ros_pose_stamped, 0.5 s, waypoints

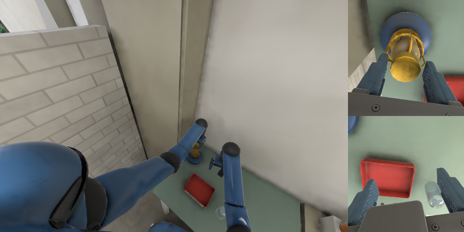R 499 -109 197, 0 0 -100, 0 -100 0, 94. L 644 59 166, 0 0 -100, -46 -89 0, 56. Base. Camera 108 30 927, 69 27 -68, 36 -93 0
right_pose: {position: {x: 0.4993, y: -0.1094, z: 0.1966}, orientation: {x: 1.000, y: 0.000, z: 0.000, w: 0.000}}
right_gripper: {position: 0.0940}
left_pose: {position: {x: 0.6442, y: 0.0592, z: 0.1663}, orientation: {x: 0.971, y: -0.238, z: 0.000, w: 0.000}}
left_gripper: {position: 0.0555}
base: {forward: 0.0000, left: 0.0000, turn_left: 0.000}

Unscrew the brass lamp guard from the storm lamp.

right_pose: {position: {x: 0.4995, y: -0.1093, z: 0.1966}, orientation: {x: 1.000, y: 0.000, z: 0.001, w: 0.000}}
left_pose: {position: {x: 0.6451, y: 0.0594, z: 0.1669}, orientation: {x: 0.823, y: -0.568, z: 0.000, w: 0.000}}
base: {forward: 0.0001, left: 0.0000, turn_left: 0.000}
